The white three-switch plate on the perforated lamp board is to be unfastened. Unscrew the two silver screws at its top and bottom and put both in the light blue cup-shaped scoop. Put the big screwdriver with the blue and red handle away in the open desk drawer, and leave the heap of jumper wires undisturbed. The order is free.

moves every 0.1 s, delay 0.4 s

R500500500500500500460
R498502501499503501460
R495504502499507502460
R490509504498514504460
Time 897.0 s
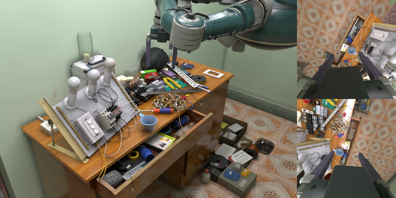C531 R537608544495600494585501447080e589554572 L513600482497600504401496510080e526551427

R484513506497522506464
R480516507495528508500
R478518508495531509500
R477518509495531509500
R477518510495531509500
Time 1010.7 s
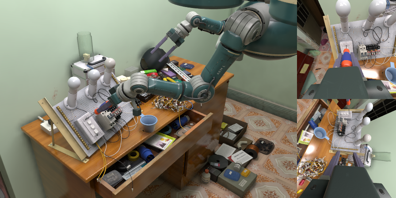C531 R510618552429569485431437535042e604592574 L456643478436567538559511580025e548613464

L500500501460541523500
L501500500460541523500
L501500500459541523500
L501500500460541523500
L500499500460541523500
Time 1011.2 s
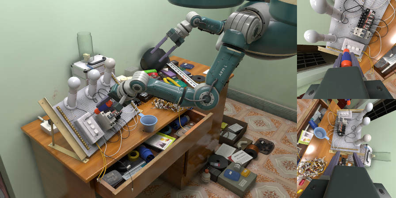C531 R510618552429569485431437535042e604592574 L456642478435567536570571494025e549611448

L500500500459541523500
L500500500460540522500
L500500500460540522500e486470480
L500500499460540522500
L500500499459541523500
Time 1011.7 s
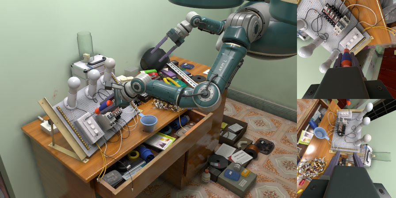C531 R510618552429569485431437535042e604592574 L456642478433565536504551414025e546603434

L500500499459541523500
L500500500460541522500
L500500500460541522500
L499499499460540522500
L500499499460540522500
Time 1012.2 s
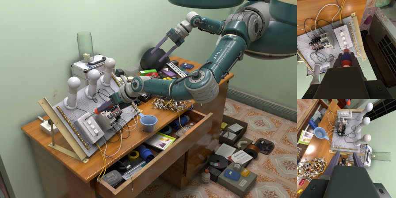C531 R510618552429569485431437535042e604592574 L456643478433564537435473429025e539588425

L500499499459541523500
L500500499459541523500
L500500500460541523500
L499499500460540522500
L499499500460540522500
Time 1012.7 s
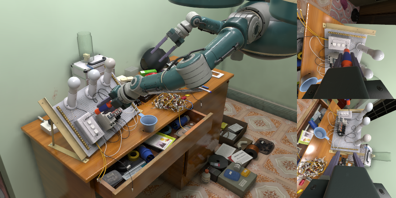C531 R510618552429569486431437535042e604592574 L456643478435565539438424522025e533576424

L500499500459540523500
L500500500459540523500
L500500501459541523500
L500499501459541523500
L500499501462538521500
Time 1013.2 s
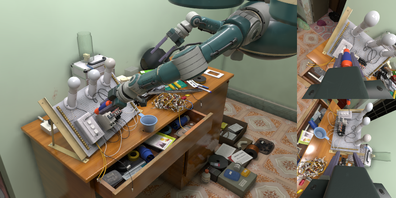C531 R510618552429569486431437535042e604592574 L456642478436566539511458590025e530571425

L499501501476524513500
L498502501490510505500
L499502501498502501500
hold
hold
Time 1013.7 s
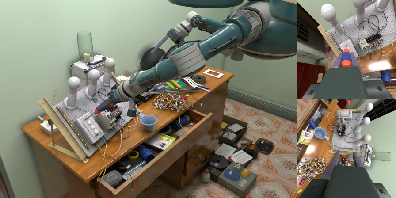C531 R510618552429569486431437535042e604592574 L456642478436567537571533562025e528569426

hold
L498500500
L498501501
L498502501
L498502501
hold
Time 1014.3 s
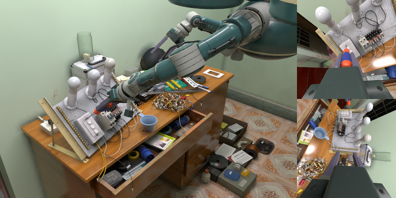C531 R510618552429569486431437535042e604592574 L455643478436567537573537558025e528570427

hold
L499501500516484491500
L499501500532468482500
L499501500540459478500
L499501500541458477500
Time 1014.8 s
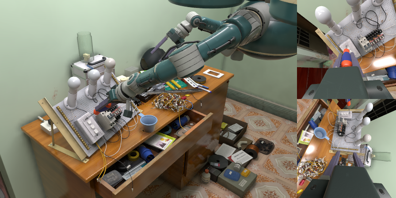C531 R510618552429569485431437535042e604592574 L454643478436567537573537558025e528571427

L499502500542458477500
L499502500542458476500
L499502500541459477500
L499502501541459477500
L499502501541458477500e505511499
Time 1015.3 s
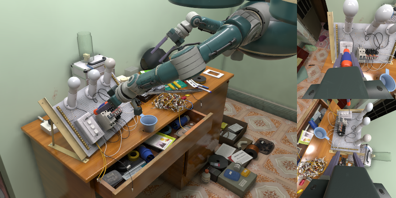C531 R510618552429569486431437535042e604592574 L455643478436567539536482591025e529572426

L499502501541459477500
L499502501541458476500
L500502501541458476500
L500502501541458477500
L500502501542458477500
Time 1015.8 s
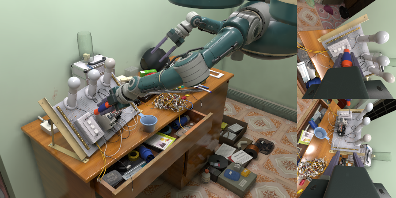C531 R510619552429569485431437535042e604592574 L455644478435565540457425551025e531576425

L500502501542458477500
L500502501541459477500
L500502501542459477500
L499501501542459476500
L499501502541459476500
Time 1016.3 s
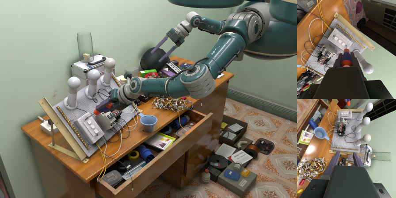C531 R510618552429569485431437535042e604592574 L455644478433564538426451453025e537586425

L499501502541458476500
L500501502541458477500
L499501502542459477500
L499501501541459477500
L499501501541459477500
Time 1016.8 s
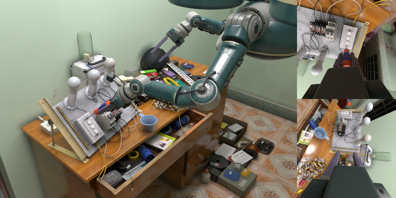C531 R510618552429569486431437535042e604592574 L455643478433565536479530407025e545601433

L499501501541459477500
L498501501541459477500
L498500501541459477500
L498501501541459477500
L498501500542459477500e496499522
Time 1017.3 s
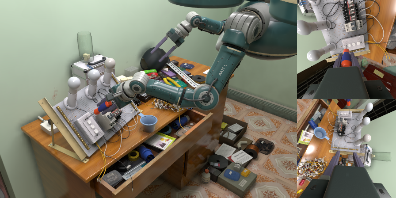C531 R510618552429569486431437535042e604592574 L455643479434567535556574464025e548611448

L498501500542459477500e497499510
L498501500541459477500
L499501500538462479500
L499501501525475486500
hold
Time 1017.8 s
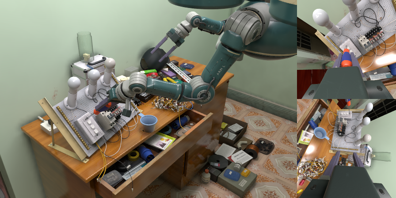C531 R510618552429569486431437535042e604592574 L455643478436567537572535560025e547612462

L498501501502498499500
hold
hold
L502498500
L504497498497503502500
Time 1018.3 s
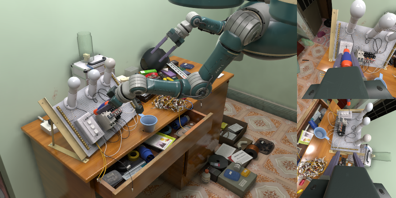C531 R510618552429569486431437535042e604592574 L455643478436567539533478592025e546612468

L504497498483516509500
L501498499468531518500
L500499500461539522500
L500499500460541523500
L500499500460541523500
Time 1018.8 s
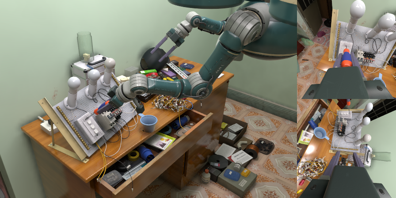C531 R510618552429569486431437535042e604592574 L455643478436566539534479592025e547612468

L500499500460541523500
L500500501460540523500
L500500500460540523500
L501500500459541523500
L500499500459541523500
